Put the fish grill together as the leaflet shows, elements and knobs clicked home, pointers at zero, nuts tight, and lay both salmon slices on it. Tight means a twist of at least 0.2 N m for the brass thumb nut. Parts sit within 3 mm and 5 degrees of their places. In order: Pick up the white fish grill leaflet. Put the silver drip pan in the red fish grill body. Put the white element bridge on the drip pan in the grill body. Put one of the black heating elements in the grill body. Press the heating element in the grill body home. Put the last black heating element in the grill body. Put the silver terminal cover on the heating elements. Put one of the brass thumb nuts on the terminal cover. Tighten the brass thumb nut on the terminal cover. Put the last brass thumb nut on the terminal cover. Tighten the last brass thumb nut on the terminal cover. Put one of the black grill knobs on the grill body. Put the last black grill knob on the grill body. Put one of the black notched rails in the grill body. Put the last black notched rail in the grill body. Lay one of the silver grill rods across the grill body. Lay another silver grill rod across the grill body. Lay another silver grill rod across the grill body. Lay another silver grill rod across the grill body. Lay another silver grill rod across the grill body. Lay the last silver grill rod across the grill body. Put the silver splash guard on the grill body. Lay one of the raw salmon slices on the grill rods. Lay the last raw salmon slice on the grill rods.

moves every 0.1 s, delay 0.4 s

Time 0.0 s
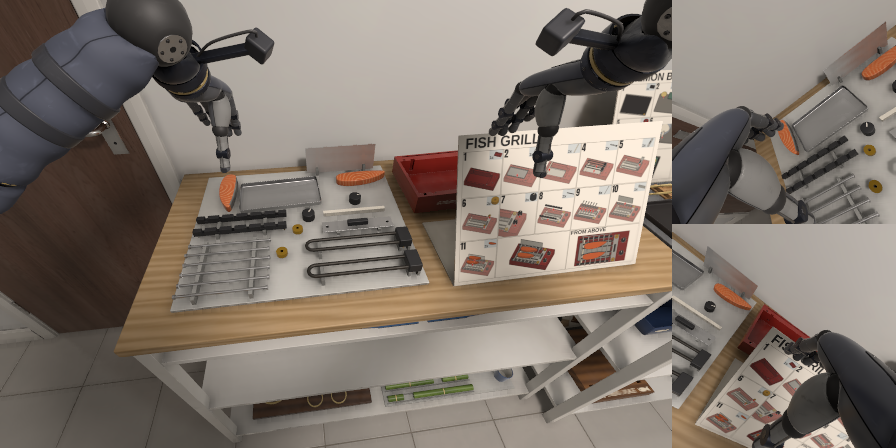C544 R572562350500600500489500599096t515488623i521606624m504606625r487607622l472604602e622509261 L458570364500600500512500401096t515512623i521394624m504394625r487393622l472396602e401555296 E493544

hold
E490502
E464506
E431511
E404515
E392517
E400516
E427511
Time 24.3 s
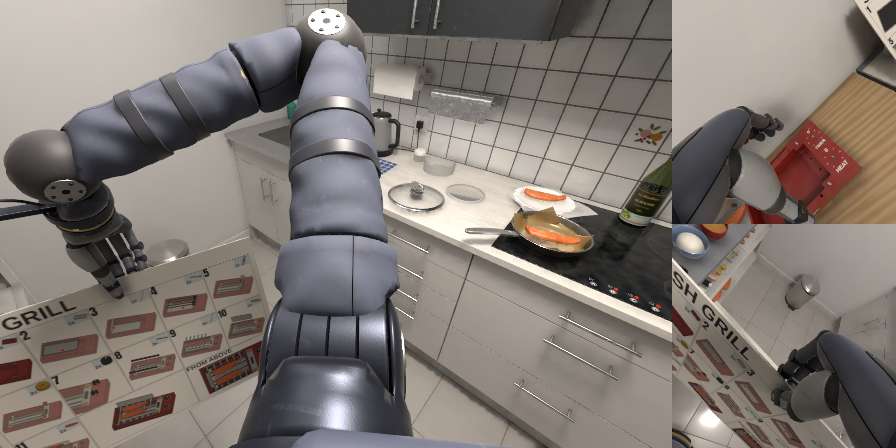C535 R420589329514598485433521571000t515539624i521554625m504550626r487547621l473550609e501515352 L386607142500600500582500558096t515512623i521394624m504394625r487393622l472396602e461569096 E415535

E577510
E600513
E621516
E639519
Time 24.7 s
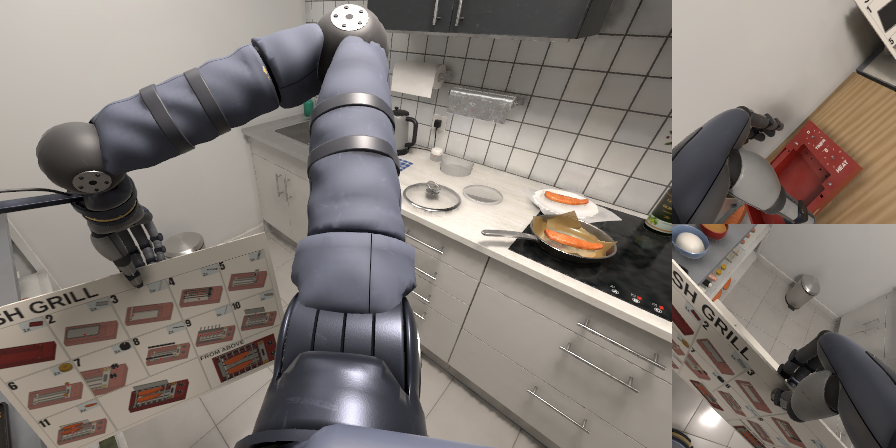C536 R428589335513598484439521576000t515539624i521554625m504550626r487547621l473550609e511514352 L380607151500600500586500551096t515512623i521394624m504394625r487393622l472396602e451569100 E419536

E654521
E666522
E675523
E679524
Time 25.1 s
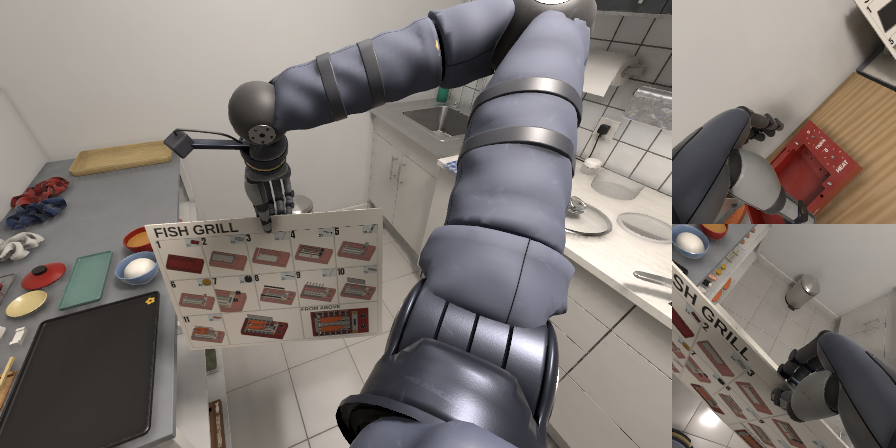C539 R482587357505598480478521595000t515539624i521554625m504550626r487547621l473550609e564513337 L359606212500600500600500509096t515512623i521394624m504394625r487393622l472396602e401567136 E445539

E680524
E676524
E669523
E659521
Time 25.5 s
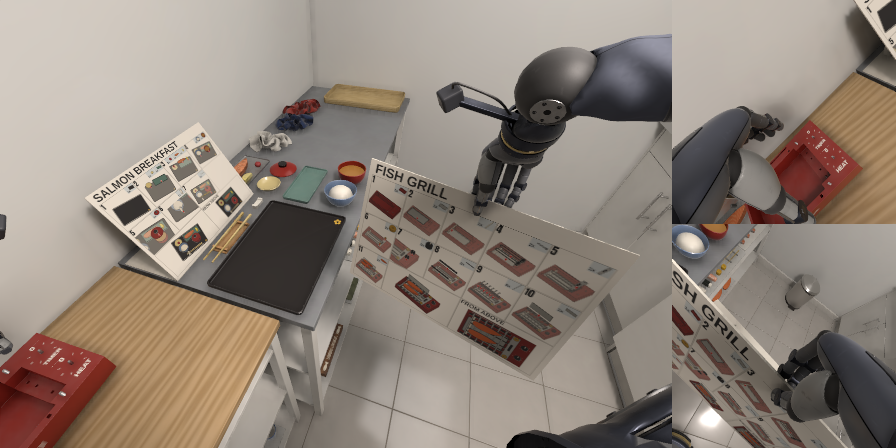C545 R574585339490598482547521586000t515539624i521554625m504550626r487547621l473550609e621511269 L386604314500600500580500440096t515512623i521394624m504394625r487393622l472396602e365565229 E487545

E645519
E627517
E607514
E585511
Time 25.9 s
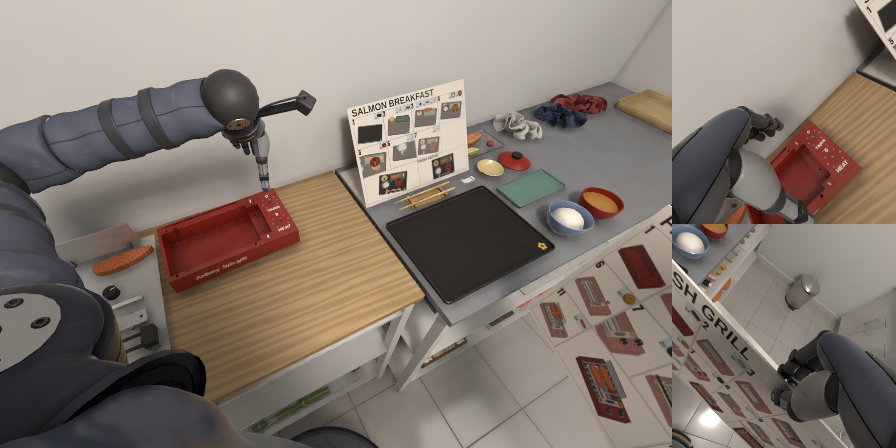C551 R631583259480598494594521528000t515539624i521554625m504550626r487547621l473550609e616509176 L479602373500600500516500401096t515512623i521394624m504394625r487393622l472396602e405563326 E531551

E561508
E535505
hold
hold
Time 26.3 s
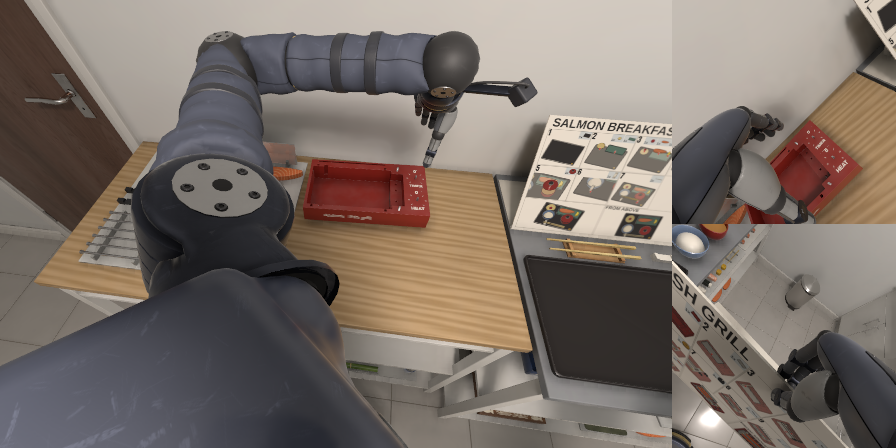C555 R627581188480598505595521475000t515539624i521554625m504550626r487547621l473550609e571507126 L558600365500600500461500408096t515512623i521394624m504394625r487393622l472396602e470562364 E563555

hold
hold
hold
hold
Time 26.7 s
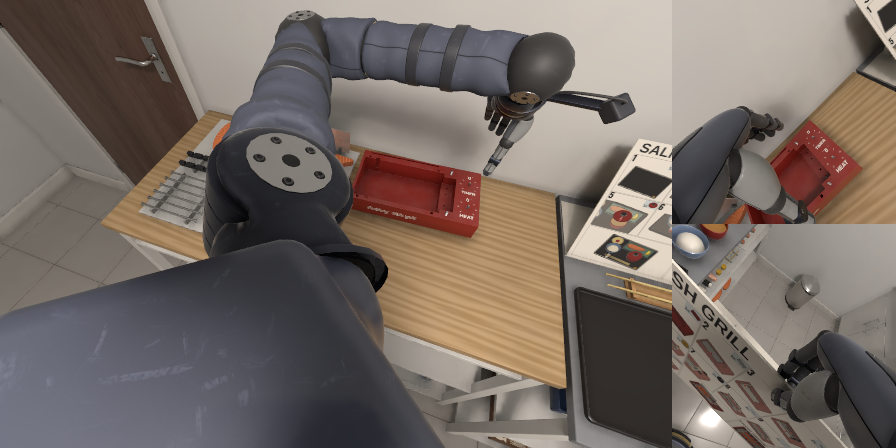C556 R619581169481598508589521460000t515539624i521554625m504550626r487547621l473550609e554507116 L579600355500600500447500415096t515512623i521394624m504394625r487393622l472396602e492561368 E572556

hold
Lr500501500
Li501500500m501500500r500518501l500505503
Li502500500r501548490l503533506
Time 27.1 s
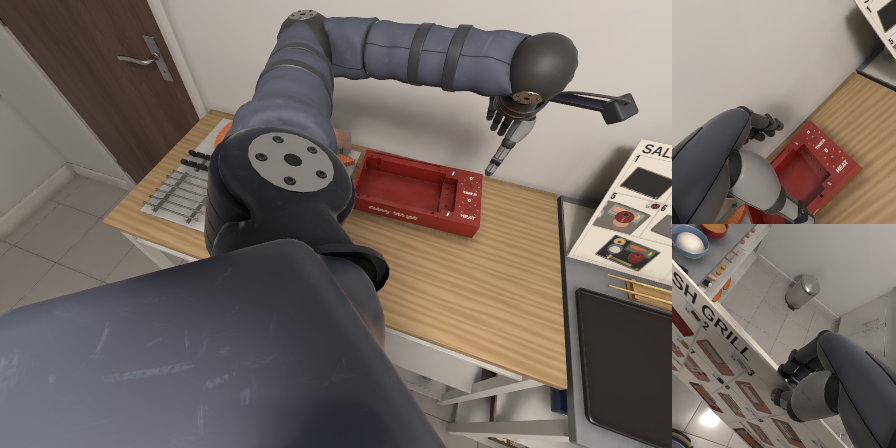C556 R619581169481598509589521460000t515539624i521554625m504550626r487547621l473550609e553507116 L579600355500600500447500415096t515512623i521394624m504394625r487393622l472396602e493561368 E573556

Rt497513495i500493497r500499500 Li502500500m502500500r502562461l507560489
Lr502543450l507557460
Lr501517458l502529455
Rr501500500 Ll501505470
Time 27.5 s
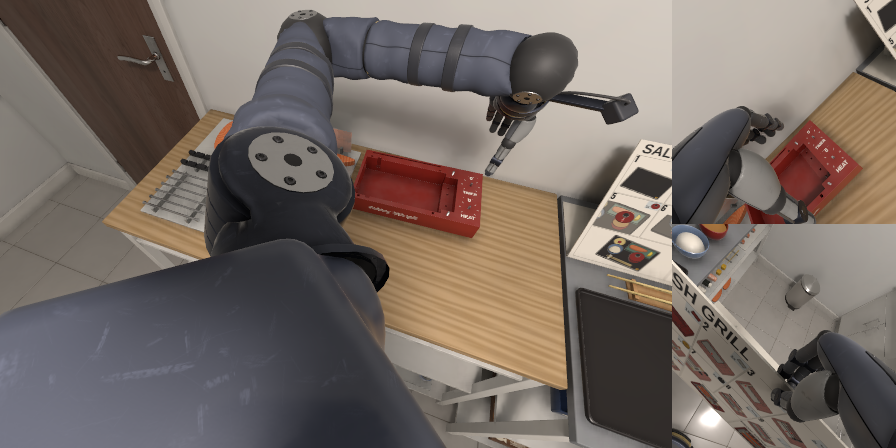C556 R619581169481598509589521460000t515539624i521554625m504550626r487547621l473550609e553507116 L579600355500600500447500415096t515512623i522395624m505394625r488405623l472399604e493561368 E573556

Lr500500494l500499491
Lr501500498l501500498
Ri499494498r500498499 Ll501500498e501507499
Lr500500499e503512498
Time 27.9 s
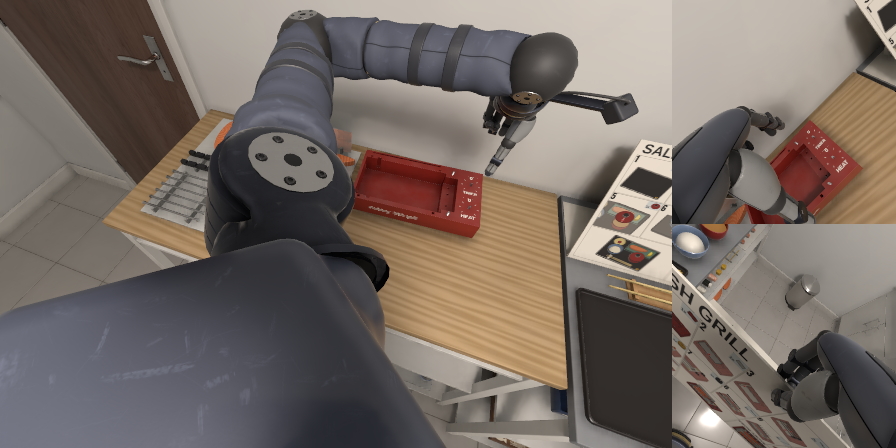C556 R619581169481598509589521460000t515539624i521554624m504550626r487547622l473550609e553507116 L579600355500600500447500415096t515512623i523394624m506394625r490460570l478462566e493561368 E573556

Le502514498
Le501515498
Le502518497
Le503521496
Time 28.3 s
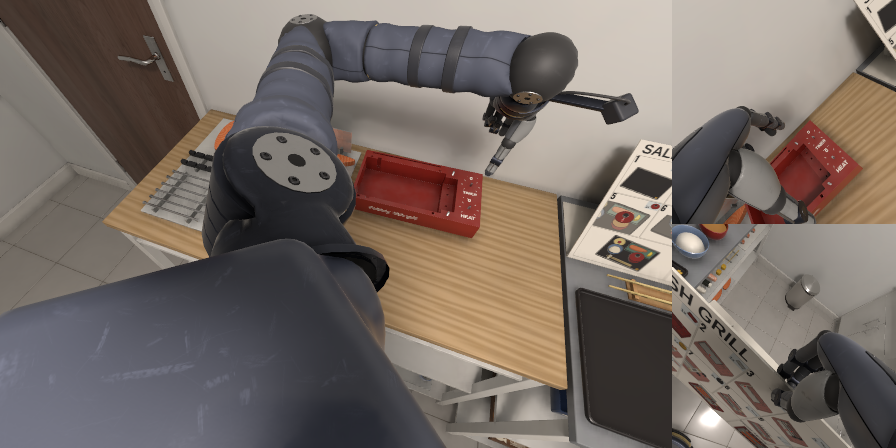C556 R619581169481598508589521460000t514539624i521554624m504550626r488548622l473550609e553507116 L579600354500600500447500415096t515512623i523394624m506394625r490460567l479462561e493563368 E573556

Le505521495
L500500500e506522494
Le507524492
Le507525491
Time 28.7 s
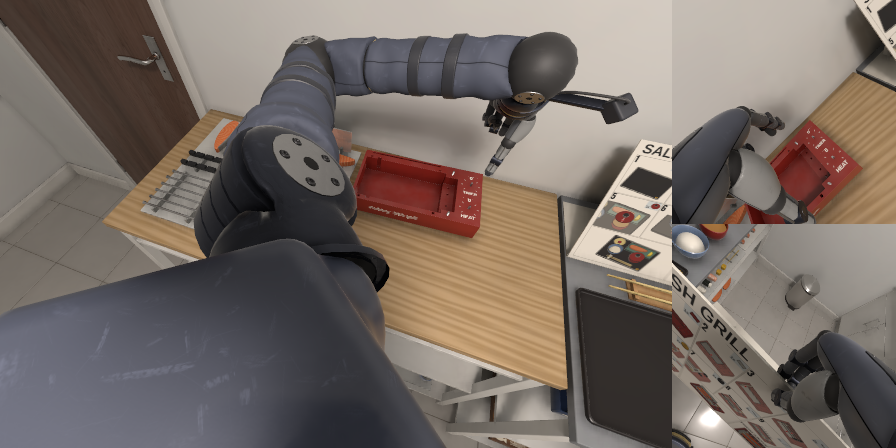C556 R619581169481598509589521460000t514539624i521554625m504550626r488547621l473550609e553507116 L579600355500600500447500415096t515512623i523394624m506394625r490460566l479461560e494569367 E573556

Lt500497501i501506501m500503500e508525490
L499496500t500489501i501515501m500512500
L498492501t500488501m500512500
L494494506t500489500i500504500m500511500
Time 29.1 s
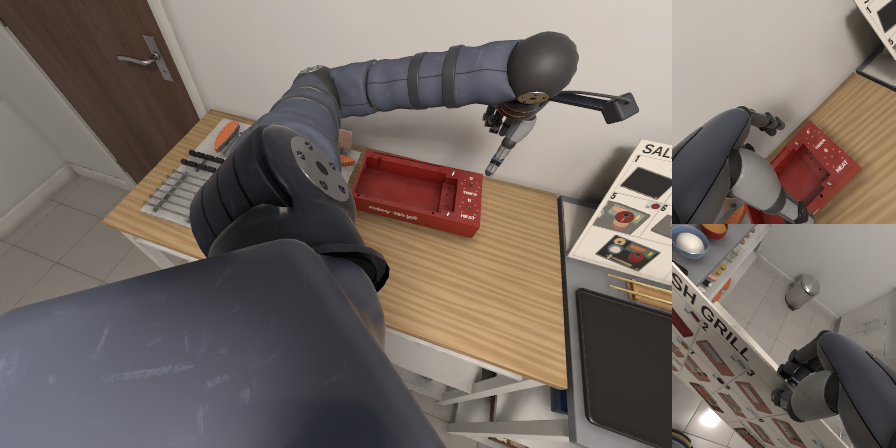C556 R619581169481598509589521460000t514539624i521554625m504550626r488547621l473550609e553507116 L579600355500600500447500415096t515512623i523394624m506394625r490460566l479461560e496579364 E573556

L488501512500499500500t500496500i500502500m500505500
L481511520t500498500i500503500m500501500e468492504
L476521526500499500500t500492501i499506500m500503500r500500498l500499498
L475523526500498500500t500497500i499500500m500501500r500499500l500499499
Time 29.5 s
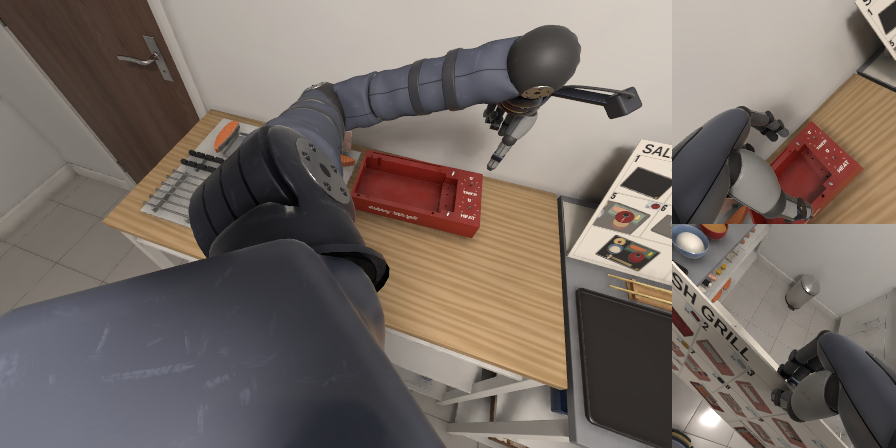C556 R619581169481598509589521460000t514539624i521554625m504550626r488547621l473550609e553507116 L578598355500600500447500415079t515501624i524409625m506405625r490460566l479461560e498585362 E573556

L478521523t499500500i500498500r500500501
L480520521500499500500r500500501l500500501e467481499
L480519520500499500500t500502500e472497494
L479520521500498500500e475513489
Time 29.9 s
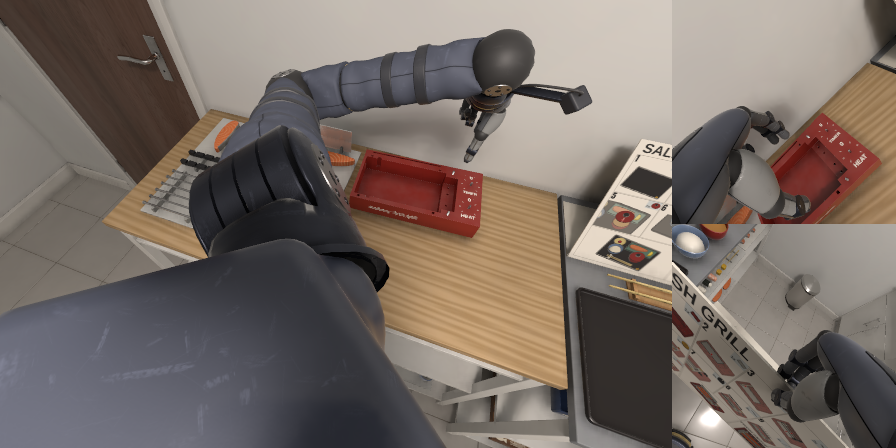C556 R619581169481598509589521460000t514539624i521554625m504550626r488547621l473550609e553507116 L570604364500600500448500414069t515495625i524412625m506409625r490460565l479461559e485581363 E573556

L477521523
Rt499513495i500493497r500499500 L473523526500498500500
L467526529501498500500
L463527531501498500500
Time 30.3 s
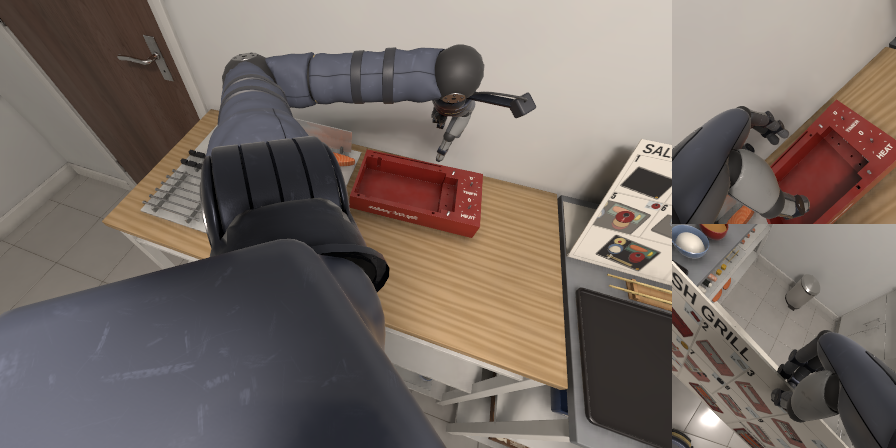C556 R619581169481598509589521460000t514539624i521554625m504550626r488547621l473550609e553507116 L561612374500600500450500414072t515496625i524410625m506410625r490460566l478461560e469574363 E573556

L461526530500497501500
L460525529500497501500e476512478
L460524529501497500500e477509479
L458522528
